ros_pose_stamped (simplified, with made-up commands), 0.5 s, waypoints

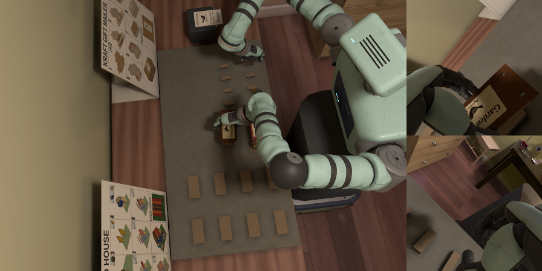R 351 -293 87, 6 0 -100, -100 0 -6, 13, tips 14 21 90, 14 57 91, 5 37 62. L 476 -36 96, 2 0 -100, -100 9 -2, 56, tips 13 -5 104, 18 -73 105, 3 -74 105. Base. Camera 561 431 1248, 1 -36 -93, -99 11 -5
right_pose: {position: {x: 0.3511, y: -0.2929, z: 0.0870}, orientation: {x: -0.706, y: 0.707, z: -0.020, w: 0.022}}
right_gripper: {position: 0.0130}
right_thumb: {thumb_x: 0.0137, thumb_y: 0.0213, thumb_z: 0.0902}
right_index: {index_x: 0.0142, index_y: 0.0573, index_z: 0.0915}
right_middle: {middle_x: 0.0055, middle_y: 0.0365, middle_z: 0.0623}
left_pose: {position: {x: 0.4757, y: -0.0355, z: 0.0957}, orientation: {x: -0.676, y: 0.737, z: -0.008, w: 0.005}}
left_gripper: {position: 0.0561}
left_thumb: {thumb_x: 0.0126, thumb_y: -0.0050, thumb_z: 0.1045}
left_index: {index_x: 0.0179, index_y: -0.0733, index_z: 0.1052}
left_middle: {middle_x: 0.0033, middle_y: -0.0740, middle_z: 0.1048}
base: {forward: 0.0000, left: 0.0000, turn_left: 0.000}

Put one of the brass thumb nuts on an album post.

right_pose: {position: {x: 0.3505, y: -0.2960, z: 0.0866}, orientation: {x: -0.706, y: 0.708, z: -0.021, w: 0.022}}
right_gripper: {position: 0.0141}
right_thumb: {thumb_x: 0.0137, thumb_y: 0.0207, thumb_z: 0.0902}
right_index: {index_x: 0.0142, index_y: 0.0583, index_z: 0.0919}
right_middle: {middle_x: 0.0056, middle_y: 0.0362, middle_z: 0.0616}
left_pose: {position: {x: 0.4521, y: -0.0339, z: 0.0953}, orientation: {x: -0.880, y: 0.475, z: -0.004, w: 0.009}}
left_gripper: {position: 0.0413}
left_thumb: {thumb_x: 0.0129, thumb_y: -0.0137, thumb_z: 0.1042}
left_index: {index_x: 0.0177, index_y: -0.0680, index_z: 0.1050}
left_middle: {middle_x: 0.0033, middle_y: -0.0714, middle_z: 0.1045}
base: {forward: 0.0001, left: 0.0001, turn_left: 0.000}
